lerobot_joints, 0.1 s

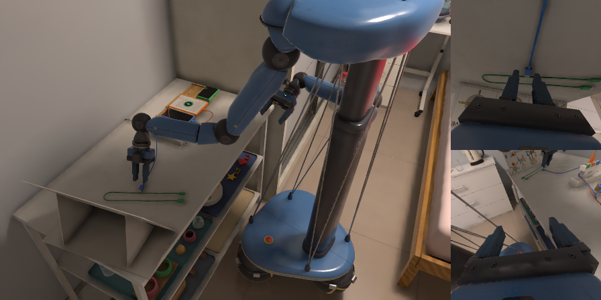R joints 2 -35 125 66 -89 91, 234 -17 112, 6 91 -41, 100 -6 0, 92. L joints 33 21 78 -25 -95 80, 449 562 41, -18 38 -91, -90 -44 -1, 30. Torso joints 673. Base. Camera -438 1085 1054, 48 -57 -67, -77 -64 -1
{"right_j1.pos": 2.0, "right_j2.pos": -34.9, "right_j3.pos": 125.2, "right_j4.pos": 65.9, "right_j5.pos": -88.7, "right_j6.pos": 91.0, "right_grip.pos": 98, "left_j1.pos": 32.6, "left_j2.pos": 21.1, "left_j3.pos": 77.7, "left_j4.pos": -24.7, "left_j5.pos": -94.9, "left_j6.pos": 80.4, "left_grip.pos": 31, "t1.pos": 673.0, "forward.pos": 0.0, "left.pos": 0.0, "turn_left.pos": 0.0}

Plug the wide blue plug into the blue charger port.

{"right_j1.pos": 2.0, "right_j2.pos": -34.9, "right_j3.pos": 125.2, "right_j4.pos": 65.9, "right_j5.pos": -88.7, "right_j6.pos": 91.0, "right_grip.pos": 98, "left_j1.pos": 32.9, "left_j2.pos": 21.3, "left_j3.pos": 76.4, "left_j4.pos": -24.8, "left_j5.pos": -94.3, "left_j6.pos": 82.0, "left_grip.pos": 31, "t1.pos": 673.0, "forward.pos": 0.0, "left.pos": 0.0, "turn_left.pos": 0.0}
